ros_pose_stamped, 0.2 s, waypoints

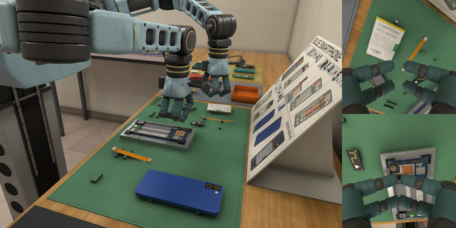R 447 25 44, 1 0 -100, -10 -99 0, 2, tips 19 -9 109, 19 9 110, -19 6 107, -19 -6 107. L 519 199 63, 0 0 -100, 50 -86 0, 12, tips 19 14 109, 19 -14 109, -19 -14 109, -19 14 109. Base. Camera 619 -554 349, -28 86 -42, 95 32 2
right_pose: {position: {x: 0.4468, y: 0.0255, z: 0.0442}, orientation: {x: 0.999, y: -0.051, z: 0.007, w: 0.000}}
right_gripper: {position: 0.0018}
right_thumb: {thumb_x: 0.0186, thumb_y: -0.0086, thumb_z: 0.1091}
right_index: {index_x: 0.0186, index_y: 0.0094, index_z: 0.1097}
right_middle: {middle_x: -0.0186, middle_y: 0.0057, middle_z: 0.1073}
right_ring: {ring_x: -0.0186, ring_y: -0.0057, ring_z: 0.1070}
left_pose: {position: {x: 0.5191, y: 0.1989, z: 0.0634}, orientation: {x: 0.966, y: 0.260, z: 0.001, w: 0.002}}
left_gripper: {position: 0.0116}
left_thumb: {thumb_x: 0.0186, thumb_y: 0.0139, thumb_z: 0.1090}
left_index: {index_x: 0.0186, index_y: -0.0139, index_z: 0.1091}
left_middle: {middle_x: -0.0186, middle_y: -0.0144, middle_z: 0.1094}
left_ring: {ring_x: -0.0186, ring_y: 0.0138, ring_z: 0.1091}
base: {forward: 0.0000, left: 0.0000, turn_left: 0.000}

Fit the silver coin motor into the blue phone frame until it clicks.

right_pose: {position: {x: 0.4214, y: 0.0321, z: 0.0325}, orientation: {x: 1.000, y: -0.001, z: 0.000, w: 0.001}}
right_gripper: {position: 0.0006}
right_thumb: {thumb_x: 0.0186, thumb_y: -0.0042, thumb_z: 0.1054}
right_index: {index_x: 0.0186, index_y: 0.0007, index_z: 0.1036}
right_middle: {middle_x: -0.0186, middle_y: 0.0009, middle_z: 0.1037}
right_ring: {ring_x: -0.0186, ring_y: -0.0006, ring_z: 0.1035}
left_pose: {position: {x: 0.5193, y: 0.1992, z: 0.0636}, orientation: {x: 0.966, y: 0.259, z: 0.000, w: 0.000}}
left_gripper: {position: 0.0121}
left_thumb: {thumb_x: 0.0186, thumb_y: 0.0147, thumb_z: 0.1096}
left_index: {index_x: 0.0186, index_y: -0.0144, index_z: 0.1094}
left_middle: {middle_x: -0.0186, middle_y: -0.0143, middle_z: 0.1095}
left_ring: {ring_x: -0.0186, ring_y: 0.0137, ring_z: 0.1096}
base: {forward: 0.0000, left: 0.0001, turn_left: 0.000}
